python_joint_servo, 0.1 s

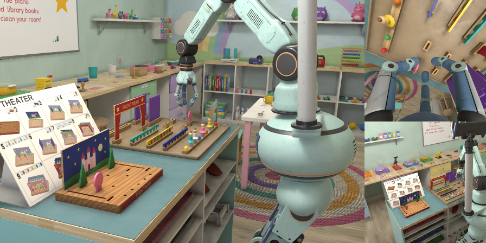R joints 26 37 96 4 43 -29, 474 -228 127, 0 1 -100, 100 1 0, 31, tips 0 -24 147, 20 12 146, -20 12 147. Torso joints 309. Base. Camera -120 1361 476, 35 -90 -25, -93 -36 2
arm.servo_j([0.447, 0.653, 1.671, 0.076, 0.744, -0.513])
arm.gripper.move(0.031)
arm.move_thumb(0.000, -0.024, 0.147)
arm.move_index(0.020, 0.012, 0.146)
arm.move_middle(-0.020, 0.012, 0.147)
torso.move(0.309)
base.move(0.000, 0.000, 0.000)

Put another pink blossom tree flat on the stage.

arm.servo_j([0.509, 0.700, 1.597, 0.067, 0.761, -0.566])
arm.move_index(0.021, 0.012, 0.146)
arm.move_middle(-0.021, 0.012, 0.147)
